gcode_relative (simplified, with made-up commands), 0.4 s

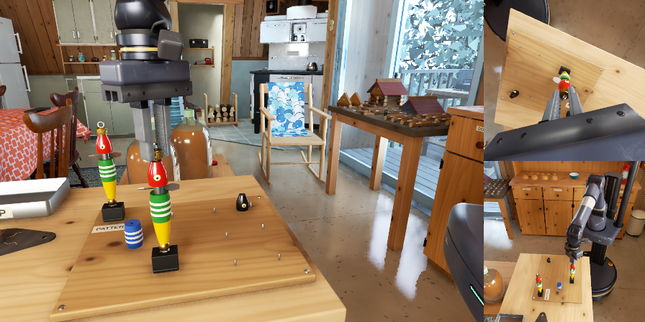R 595 78 198, 0 0 -100, 38 92 0, 17. Camera 355 448 320, 27 -91 -31, -96 -29 0

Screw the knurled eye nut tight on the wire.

G91 G1 X-0.3 Y-0.2 Z0.0 A0.0 B-0.1 C-47.6 S0.0
